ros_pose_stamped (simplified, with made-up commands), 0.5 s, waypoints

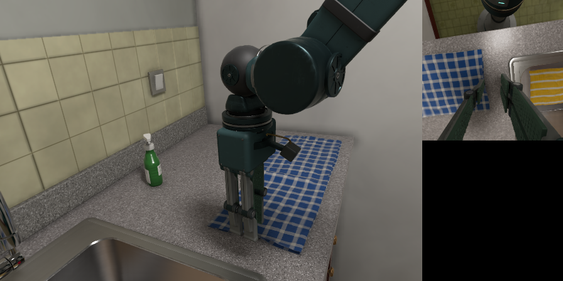R 470 94 78, 0 0 -100, -30 95 0, 44. Camera 89 418 454, 78 -50 -36, -56 -82 -8
pose: {position: {x: 0.4698, y: 0.0940, z: 0.0782}, orientation: {x: 0.153, y: -0.988, z: -0.002, w: 0.001}}
gripper: {position: 0.0437}

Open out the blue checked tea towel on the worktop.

pose: {position: {x: 0.4551, y: 0.0677, z: 0.0887}, orientation: {x: -0.089, y: -0.996, z: -0.001, w: 0.002}}
gripper: {position: 0.0468}
